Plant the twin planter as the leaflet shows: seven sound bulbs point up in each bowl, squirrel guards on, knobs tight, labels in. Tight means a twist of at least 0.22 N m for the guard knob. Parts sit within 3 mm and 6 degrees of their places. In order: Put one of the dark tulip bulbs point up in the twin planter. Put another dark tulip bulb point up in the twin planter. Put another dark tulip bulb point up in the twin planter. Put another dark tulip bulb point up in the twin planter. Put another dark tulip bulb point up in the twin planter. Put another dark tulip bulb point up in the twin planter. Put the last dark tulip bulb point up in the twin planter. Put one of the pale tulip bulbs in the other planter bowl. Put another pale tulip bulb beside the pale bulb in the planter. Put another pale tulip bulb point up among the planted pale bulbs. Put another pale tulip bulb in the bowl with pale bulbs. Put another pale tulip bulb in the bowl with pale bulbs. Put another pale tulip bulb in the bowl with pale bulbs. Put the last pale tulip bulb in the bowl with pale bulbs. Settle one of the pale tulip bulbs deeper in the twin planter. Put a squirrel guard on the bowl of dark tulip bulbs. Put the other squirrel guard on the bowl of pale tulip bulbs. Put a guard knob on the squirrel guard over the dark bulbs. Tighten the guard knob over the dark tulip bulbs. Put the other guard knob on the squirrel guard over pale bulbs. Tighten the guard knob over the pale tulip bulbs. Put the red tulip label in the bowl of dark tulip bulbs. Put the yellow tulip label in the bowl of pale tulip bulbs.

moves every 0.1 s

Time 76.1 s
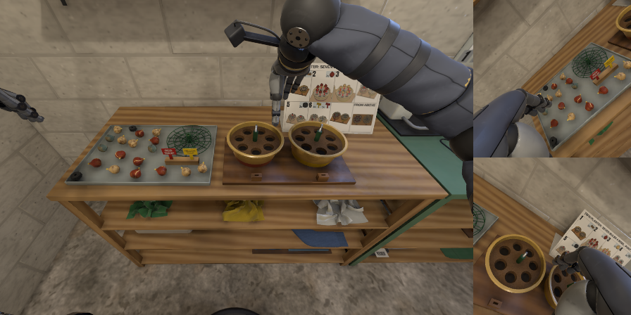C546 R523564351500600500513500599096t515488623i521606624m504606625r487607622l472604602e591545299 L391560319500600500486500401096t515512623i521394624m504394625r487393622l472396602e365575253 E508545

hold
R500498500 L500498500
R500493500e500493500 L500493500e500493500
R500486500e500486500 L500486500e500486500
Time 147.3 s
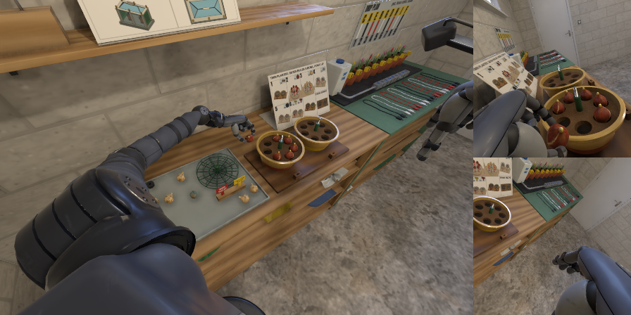C548 R591563315500600500568500573096t515488623i521606624m504606625r487607622l472604602e615544233 L514638402551584485428533438019t515476624i516430625m507455563r490458556l478459551e426600329 E543547

L533507522484481501500
L532509519485481500500
L531512515485481500500
L528515512485481500500
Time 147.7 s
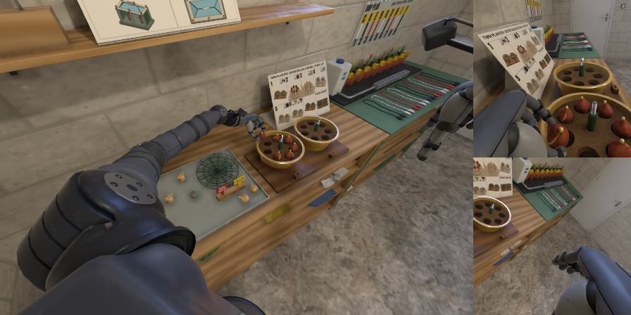C548 R591563315500600500568500573096t515488623i521606624m504606625r487607622l472604602e615544233 L528642409557580480448515416019t515476624i516430625m507455563r490458556l478459551e439601335 E543547

L524517509487483500500
L517519505489486500500
L510515502492490500500
hold
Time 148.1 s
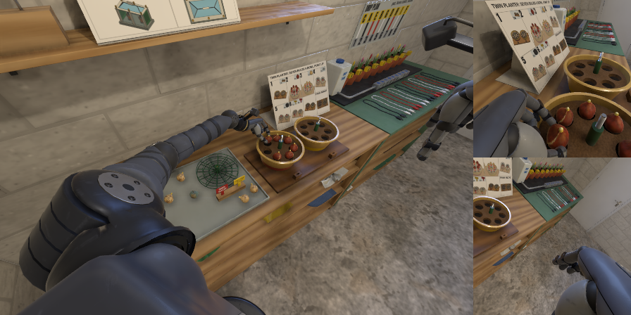C548 R591563315500600500568500573096t515488623i521606624m504606625r487607622l472604602e615544233 L535648411561577478464502407019t515476624i516430625m507455563r490458556l478459551e447602337 E543547

L500501500
Lt502489498r499499499
hold
hold
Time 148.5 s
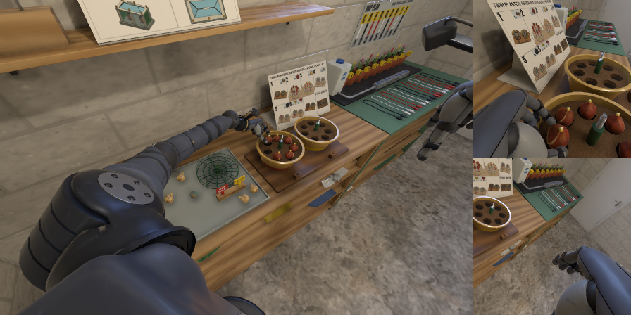C548 R591563315500600500568500573096t515488623i521606624m504606625r487607622l472604602e615544233 L535648411561577479465502406019t515476624i516430625m507455563r489457556l478458551e447602337 E543547

L500505500500500501500
L499509500499500502500
L500511500
L500509500500500501500
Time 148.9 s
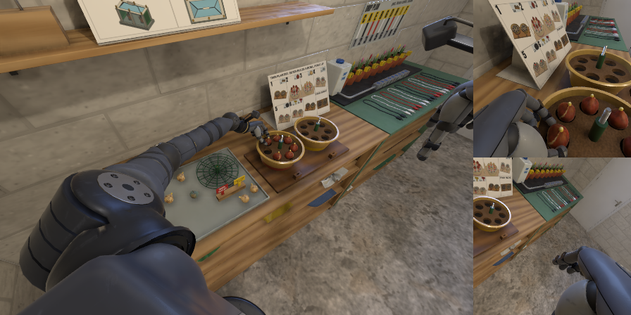C548 R591563315500600500568500573096t515488623i521606624m504606625r487607622l472604602e615544233 L535652411559578478465500406019t516476624i516430625m507455563r489457556l478458551e449603337 E543547

L500505500
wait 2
Lt500495499i500505499
Lt500501500i500501500
Lt500502500i500499500
Lt500503500i500497500
hold
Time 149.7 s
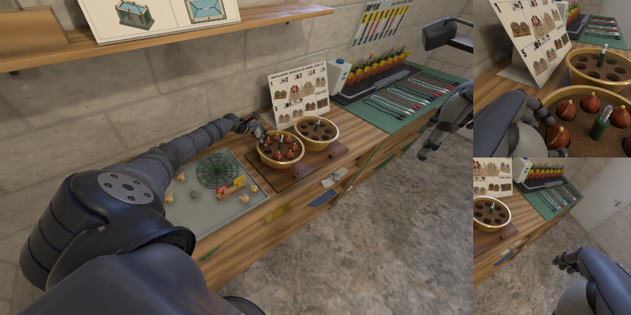C548 R591563315500600500568500573096t515488623i521606624m504606625r487607622l472604602e615544233 L535653411559578478465501406023t516479624i515428625m507455563r489457556l478458551e449603337 E543547

Lt500501500
L500494500i500501500
L500482500
L495475498502503500500t500501500i500501500m500501504r500500503l500501502
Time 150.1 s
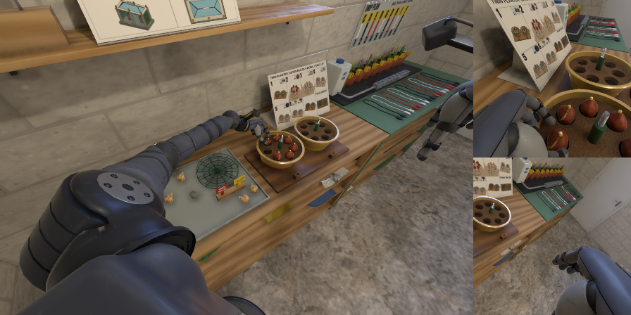C548 R591563315500600500568500573096t515488623i521606624m504606625r487607622l472604602e615544233 L534648411559578478464501407023t516479624i515428625m507455563r489457556l478458551e448602337 E543547

L487477493505508500500i500499500m500502507r500501503l501502505
L476482488508512499500m500502507r501502507l500501504
L467487483510514498500t499500500m499500506r500501504
L461491480511515497500t499500500m499500505r500500502l500500502
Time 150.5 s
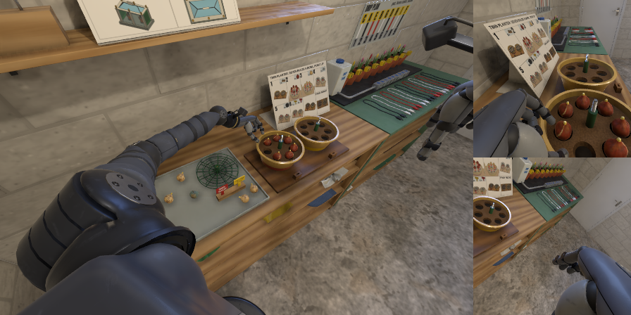C548 R591563315500600500568500573096t515488623i521606624m504606625r487607622l472604602e615544233 L523641406556580478449513415023t515480624i515427625m506457572r490459562l478460556e436600335 E543547

L459493477512516497500r500500502
L457494475511516497500
L456496473511515497500r500500502l501500502e462495477
L454497470512515497500r500500502
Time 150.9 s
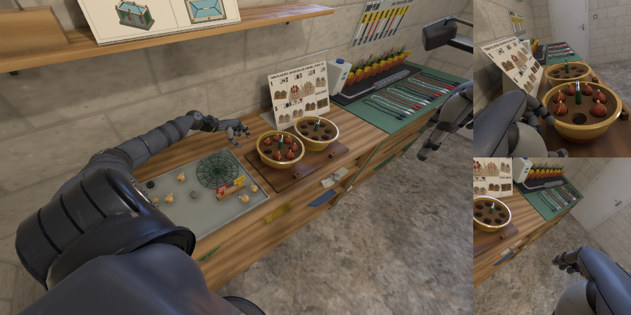C548 R591563315500600500568500573096t515488623i521606624m504606625r487607622l472604602e615544233 L505639395554582481432529432023t515480624i515427625m506457574r490459564l478460558e419598326 E543547

L451498467513516498500
L449499464513516499500l500500501
L448499462513515500500r500501501l500501501
L449500460513514500500
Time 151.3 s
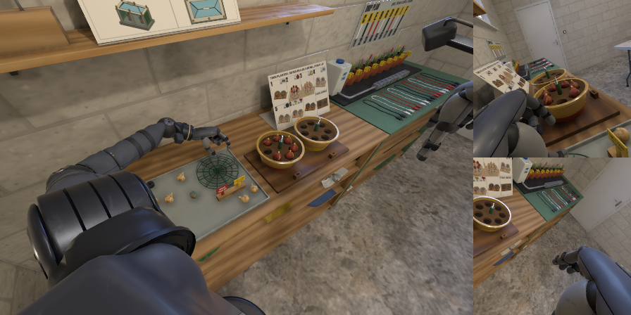C548 R591563315500600500568500573096t515488623i521606624m504606625r487607622l472604602e615544233 L483638380551585486420541456023t515480624i515427625m506457574r490460566l478461559e404597311 E543547

L450501458513514501500e476503456
L451503456514514502500e479502455
L453504455514513502500e482502452
L454505454514512503500e485502450
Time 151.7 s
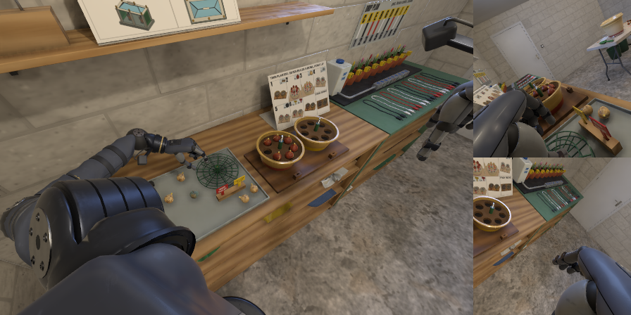C548 R591563315500600500568500573096t515488623i521606624m504606625r487607622l472604602e615544233 L463639361547588496413546481023t515480624i515427625m506457574r490460566l478461560e395599291 E543547

L455506452515512504500e489501448
L457508450517512504500e495503444
L459509449517512504500e505511441
L461512447518512505500e515519440
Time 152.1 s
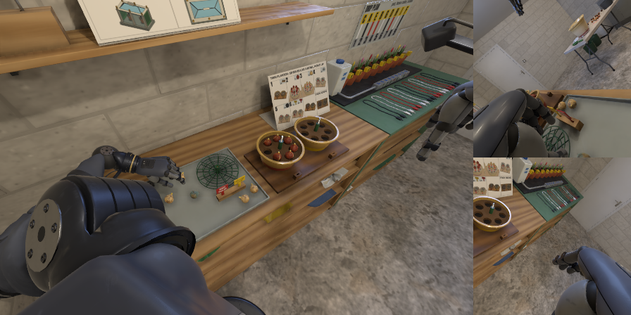C548 R591563315500600500568500573096t515488623i521606624m504606625r487607622l472604602e616544233 L445642341542590511409542508023t515480624i515427625m506457574r490460566l478461560e393601267 E543547

L463515446519512505500e524523441
L467519446520512505500e524515444
L470523446520513504500
L475526450519513504500
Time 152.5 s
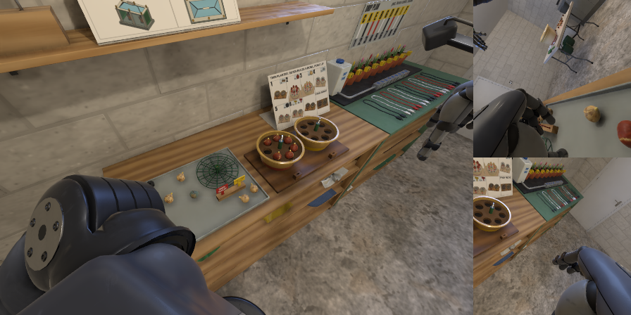C548 R591563315500600500568500573096t515488623i521606624m504606625r487607622l472604602e615544233 L431650319540586531411529535023t515480624i515427625m506457574r490460566l478461560e402606243 E543547

L480529457517512503500
L487531468514511502500
L492530479510509500500
L496523489506506500500
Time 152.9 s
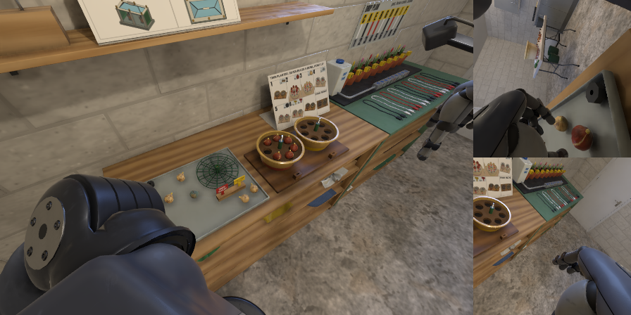C548 R591563315500600500568500573096t515488623i521606624m504606625r487607622l472604602e615544233 L426662308545579542417519553023t515480624i515427625m506457574r490460566l478461560e408607233 E543547

L499511496502503500500
L500503499
hold
hold
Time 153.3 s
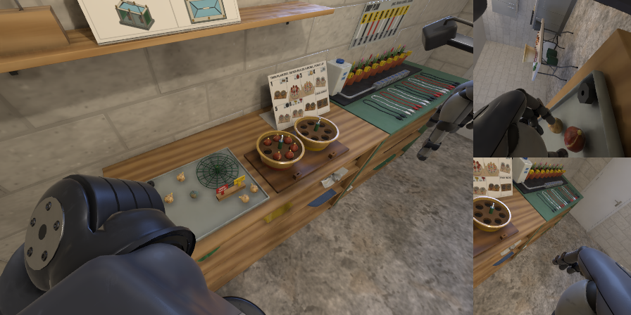C548 R591563315500600500568500573096t515488623i521606624m504606625r487607622l472604602e615544233 L426664307545579541418518554023t515480624i515427625m506457574r490460566l478461560e409608233 E543547

hold
L500508501499501500500t500504500i499495500
L499516501499503500500t500505500
L499519501i500496500
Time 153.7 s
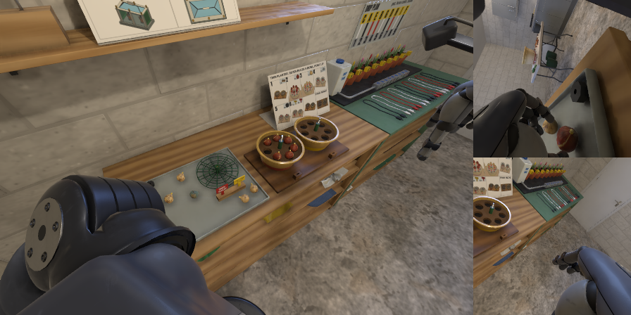C548 R591563315500600500568500573096t515488623i521606624m504606625r487607622l472604602e615544233 L426668308546579540419519556029t515484624i515422625m506457574r490460566l478461560e408609235 E543547

L499516501
L501510500
hold
L500500499500500501500
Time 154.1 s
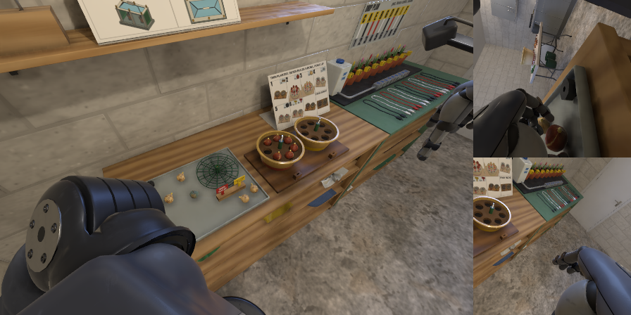C548 R591563315500600500568500573096t515488623i521606624m504606625r487607622l472604602e615544233 L426671308546579540419519556031t515485624i515422625m506457574r490460566l478461560e409610237 E543547

hold
Lt500494500i500504500
Li500505500
Lt500494500
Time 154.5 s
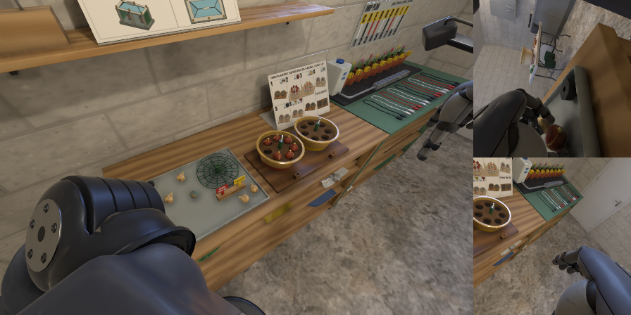C548 R591563315500600500568500573096t515488623i521606624m504606625r487607622l472604602e615544233 L426671308546580540419518556024t515480624i515425625m506457574r490460566l478461560e409610236 E543547

Lt500495500i500504500
Lt500496500i500504500
Lt500496500i500504500
Lt500501500i500501500
